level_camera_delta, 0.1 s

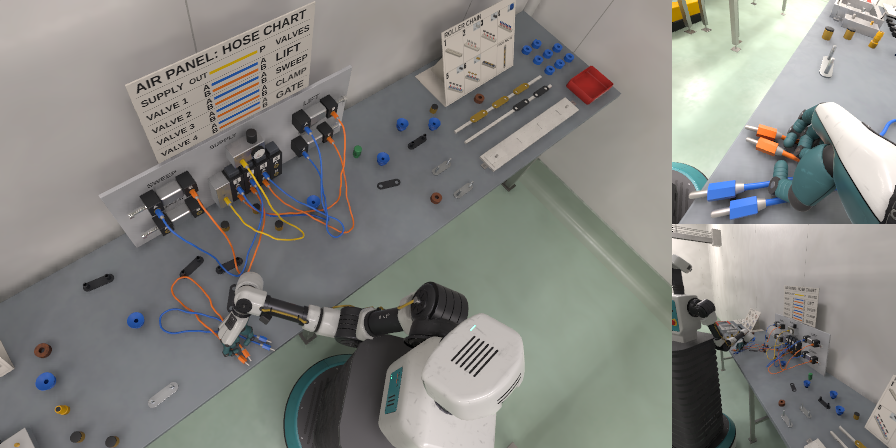R -122 1443 255, 26 91 -31, -76 -1 -65, 8, tips 18 30 106, 18 63 107, 6 43 74, -10 40 66, -21 39 59. Base. Camera 2301, 10 90 43, 99 -11 0

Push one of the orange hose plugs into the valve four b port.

R501503500500500500494t500505500i500496501m499500500r500500500l500500500 B500500500
